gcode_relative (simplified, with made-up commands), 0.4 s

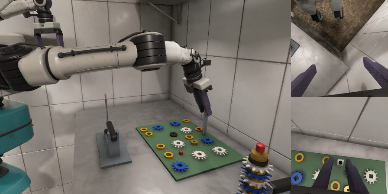R 550 -641 979, 29 -30 -91, -73 -69 0, 34. L 427 107 1200, 0 0 -100, 0 100 0, 128. Base. Camera -247 -697 1272, 88 38 -29, 39 -92 -1

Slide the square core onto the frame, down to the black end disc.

T1 G91 G1 X0.0 Y0.0 Z0.0 A0.0 B0.0 C0.0 S8.9
